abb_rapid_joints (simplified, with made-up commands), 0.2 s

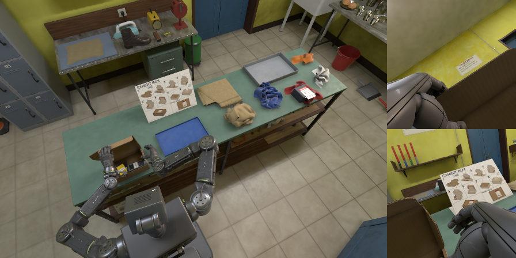R joints 86 43 -107 129 5 -81 166, 534 -77 1018, 62 58 -52, 72 -69 10, 49, tips 13 9 105, 17 70 106, 3 70 105, -11 71 102, -22 69 93. L joints 54 44 -73 110 -44 -51 105, 621 95 1061, 88 -25 -40, -40 3 -91, 28, tips 13 -19 104, 18 -61 105, 3 -60 105, -10 -62 102, -23 -62 92. Torso joints 728. Base. Camera -109 -87 2177, 47 -24 -85, -48 -88 -1
T_ROB_R: MoveAbsJ [86.4,43.1,-106.9,129.4,4.7,-80.9,166.0], v10, fine, tool0;
T_ROB_R: g_MoveTo 48.8;
T_ROB_R: Set_thumb [12.6,8.6,104.7];
T_ROB_R: Set_index [17.5,70.1,105.7];
T_ROB_R: Set_middle [3.3,70.0,105.3];
T_ROB_R: Set_ring [-10.8,70.8,102.3];
T_ROB_R: Set_little [-22.0,69.3,93.2];
T_ROB_L: MoveAbsJ [54.3,43.5,-72.9,110.4,-43.7,-50.9,104.9], v10, fine, tool0;
T_ROB_L: g_MoveTo 28.4;
T_ROB_L: Set_thumb [12.7,-19.4,104.4];
T_ROB_L: Set_index [17.5,-60.6,105.5];
T_ROB_L: Set_middle [3.5,-60.2,105.1];
T_ROB_L: Set_ring [-10.4,-62.2,101.6];
T_ROB_L: Set_little [-23.2,-61.9,91.5];
Set_torso [727.8];
Set_base [0.0,0.0,0.0];

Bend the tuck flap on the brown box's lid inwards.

T_ROB_R: g_MoveTo 49.0;
T_ROB_R: Set_thumb [12.6,7.8,104.7];
T_ROB_R: Set_index [17.5,70.3,105.7];
T_ROB_R: Set_middle [3.3,70.6,105.3];
T_ROB_R: Set_ring [-10.9,71.5,102.3];
T_ROB_R: Set_little [-23.6,72.2,92.0];
T_ROB_L: MoveAbsJ [55.8,44.7,-72.9,113.0,-37.6,-51.7,101.4], v60, fine, tool0;
T_ROB_L: g_MoveTo 33.1;
T_ROB_L: Set_thumb [12.8,-17.1,103.8];
T_ROB_L: Set_index [17.8,-62.0,105.7];
T_ROB_L: Set_middle [3.7,-62.4,105.0];
T_ROB_L: Set_ring [-10.6,-62.9,101.5];
T_ROB_L: Set_little [-23.4,-63.9,91.4];
Set_base [0.0,0.1,0.0];
